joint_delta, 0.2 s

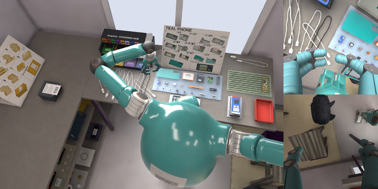R joints 32 132 -92 127 106 -23 -98, 94 -548 58, 0 1 -100, 0 100 1, 126, tips 0 -75 146, 12 74 147, -12 74 147. L joints 51 84 -41 122 -88 91 -6, 354 322 154, -3 -2 -100, 56 -83 0, 16, tips 0 17 129, 12 -16 130, -12 -16 130. Torso joints 487. Base. Camera -356 -43 1348, 40 26 -88, 40 -91 -9

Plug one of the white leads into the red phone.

R499502501503497501504500i500500500m500500500 L499501500500500498498501t500499499i500500500m500500500 B498514505
